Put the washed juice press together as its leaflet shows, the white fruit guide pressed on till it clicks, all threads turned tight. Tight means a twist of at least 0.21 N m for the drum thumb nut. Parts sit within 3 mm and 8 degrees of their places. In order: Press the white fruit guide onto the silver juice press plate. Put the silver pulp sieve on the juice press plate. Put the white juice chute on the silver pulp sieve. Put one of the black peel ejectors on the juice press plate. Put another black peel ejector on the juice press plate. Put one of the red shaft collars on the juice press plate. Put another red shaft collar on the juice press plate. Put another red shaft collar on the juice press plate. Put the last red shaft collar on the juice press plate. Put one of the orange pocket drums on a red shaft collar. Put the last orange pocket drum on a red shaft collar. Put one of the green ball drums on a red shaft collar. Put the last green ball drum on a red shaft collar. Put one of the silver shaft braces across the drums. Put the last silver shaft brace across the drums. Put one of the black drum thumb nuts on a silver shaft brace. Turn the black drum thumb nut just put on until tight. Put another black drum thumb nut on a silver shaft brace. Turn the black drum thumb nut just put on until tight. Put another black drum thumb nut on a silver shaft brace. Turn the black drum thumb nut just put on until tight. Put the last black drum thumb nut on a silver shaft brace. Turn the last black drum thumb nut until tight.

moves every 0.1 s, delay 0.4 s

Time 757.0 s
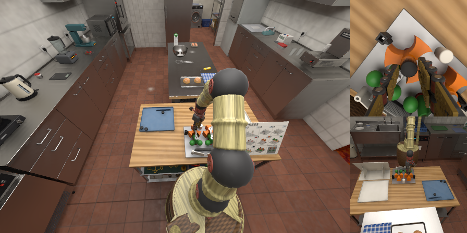C551 R547710385500600499565501576037e544558321

R500498498500442501500
R500498499500442500500
R500498498501441500500
R499498499501441500500
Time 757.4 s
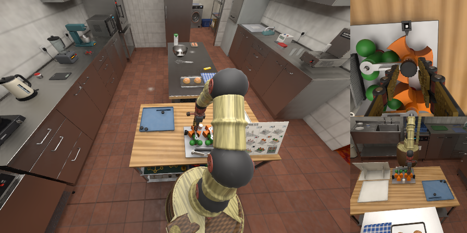C551 R547710385500600499490501599037e544558321

R499498498500442500500
R500499499500442500500
R500499499500442500500
R500499499500442500500
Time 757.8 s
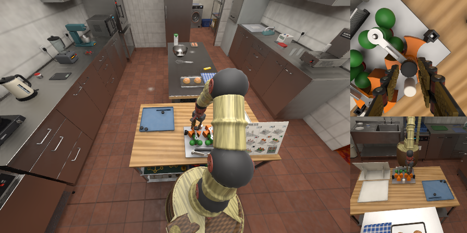C551 R547710385500600499421500561037e544558321

R500498499500442500500
R500498499501442500500
R500498499501442500500
R499498498500442500500
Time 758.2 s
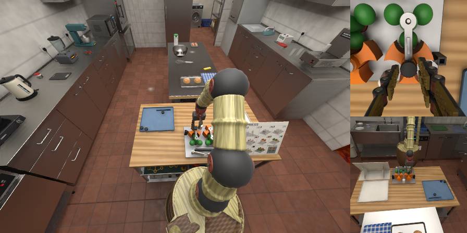C551 R547710385499600499401499485037e544558321

R499498498500442500500
R499499499500442500500
R500499499501442500500
R500498499501442500500
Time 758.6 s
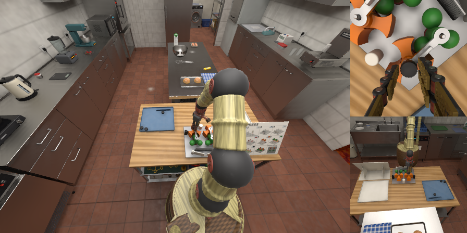C551 R547710385499600499442499418037e544558321

R500498498501442500500
R500498498500442500500
R499498499500445500500
R499498499500464500500
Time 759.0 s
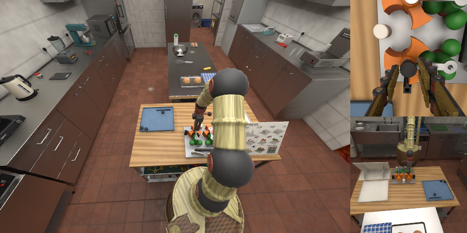C551 R547710385500600499519499402037e544558321

R499499499500485500500
hold
R500498499
hold
